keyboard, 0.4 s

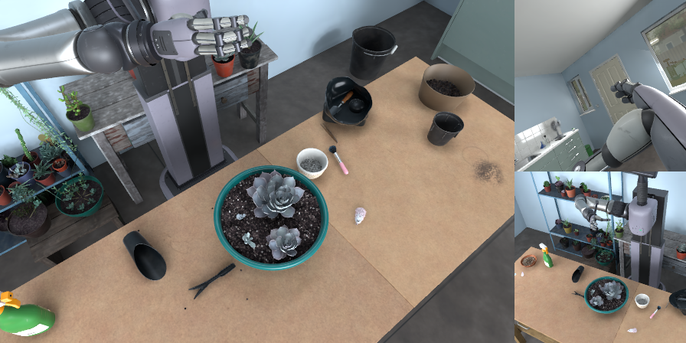R -42 290 461, 85 3 53, 50 -38 -78, 81, tips 12 -31 89, 18 110 90, 3 111 90, -11 111 87. Camera 1644, 0 84 55, 100 0 0

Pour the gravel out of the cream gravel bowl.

> d40 f80 w9 i3 e6 j4
